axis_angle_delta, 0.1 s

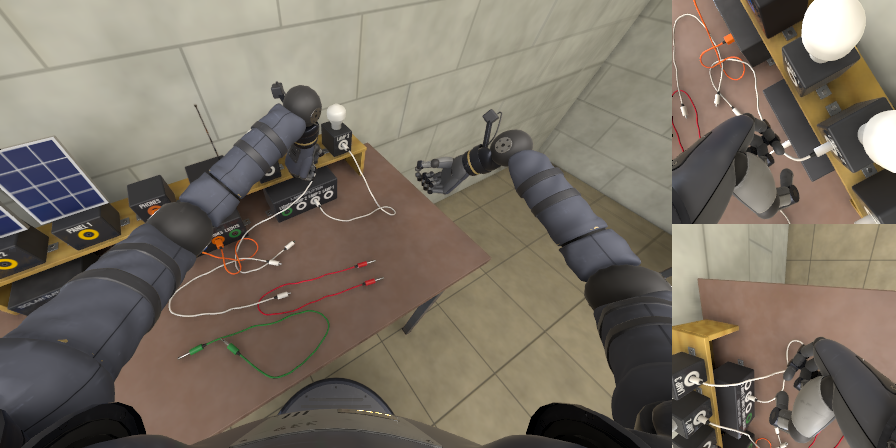R 652 -207 187, 21 94 -25, 27 -31 -91, 7, tips 17 31 106, 18 63 108, 7 44 74, -10 40 66, -21 39 60. L 681 62 190, 53 -43 -73, 34 -68 64, 10, tips 17 -29 107, 18 -65 108, 6 -43 74, -10 -40 66, -22 -39 60. Base. Head 0 53. Camera 124 0 654, 61 0 -80, 0 -100 0

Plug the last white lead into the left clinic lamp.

right position: 0.0 0.0 0.0; rotation: 0.58 -0.02 0.81 0.1; gripper: 0.7; thumb: 0.0 0.0 0.0; index: 0.0 0.0 0.0; middle: 0.0 0.0 0.0; ring: 0.0 0.0 0.0; little: 0.0 0.0 0.0
left position: -2.9 -1.3 -0.3; rotation: 0.30 0.05 -0.95 10.1; gripper: 1.0; thumb: 0.0 0.0 0.0; index: 0.0 0.0 0.0; middle: 0.0 0.0 0.0; ring: 0.0 0.0 0.0; little: 0.0 0.0 0.0
base: 0.0 0.0 0.0
